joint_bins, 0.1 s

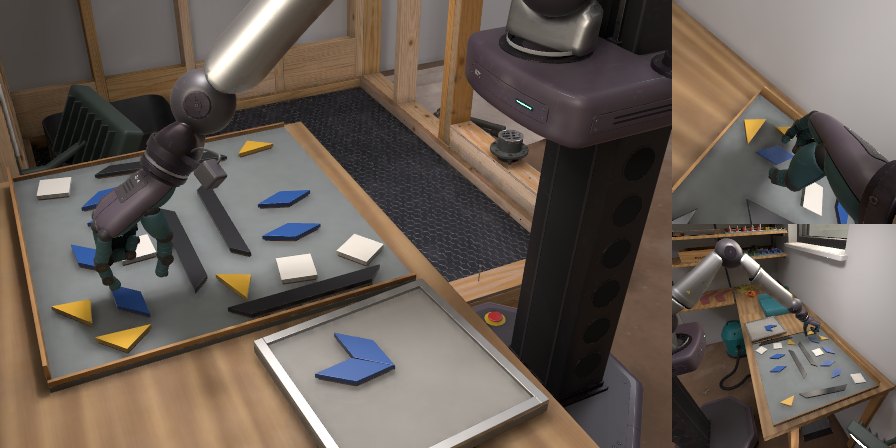R joints -16 60 -16 77 47 10 -33, 715 74 62, 0 0 -100, 100 3 0, 28, tips 15 17 125, 15 76 125, 7 43 74, -10 40 66, -21 39 59. Torso joints 692. Base. Camera 794 858 650, -34 -75 -57, -91 41 0

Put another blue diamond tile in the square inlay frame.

129 129 129 126 126 128 129 73 128 128 128 128 128 128 128 128 128 128 128 128 128 128 128 128 128 128 128
